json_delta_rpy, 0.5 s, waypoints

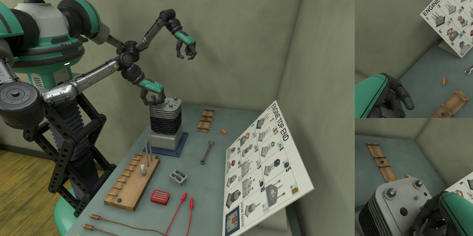R 437 29 208, 0 0 -100, 85 53 0, 1, tips 17 35 106, 19 57 108, 7 44 74, -10 40 66, -22 39 59. L 502 304 336, 0 0 -100, -98 18 0, 10, tips 18 -29 106, 17 -64 108, 7 -44 74, -10 -40 66, -22 -39 59. Base. Camera 747 -676 582, -25 83 -49, 96 28 -1

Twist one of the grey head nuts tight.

{"right": {"position": {"x": 0.9, "y": 0.1, "z": 0.0}, "rotation": {"roll": -0.4, "pitch": -0.3, "yaw": 0.2}, "grip": 0.00, "thumb": {"thumb_x": -0.2, "thumb_y": 4.6, "thumb_z": 0.9}, "index": {"index_x": 0.0, "index_y": -1.0, "index_z": 0.0}, "middle": {"middle_x": -1.0, "middle_y": -1.0, "middle_z": 0.0}, "ring": {"ring_x": -0.1, "ring_y": 0.0, "ring_z": 0.4}, "little": {"little_x": 0.0, "little_y": 0.0, "little_z": 1.0}}, "left": {"position": {"x": 0.2, "y": 0.2, "z": -0.2}, "thumb": {"thumb_x": 0.0, "thumb_y": 0.6, "thumb_z": 0.0}, "index": {"index_x": -0.2, "index_y": 0.2, "index_z": -0.2}, "middle": {"middle_x": -0.1, "middle_y": 0.0, "middle_z": 0.1}, "ring": {"ring_x": -0.1, "ring_y": -0.1, "ring_z": -0.1}, "little": {"little_x": 0.4, "little_y": 0.0, "little_z": 0.0}}, "base": {"forward": -0.1, "left": -0.1, "turn_left": 0.0}}
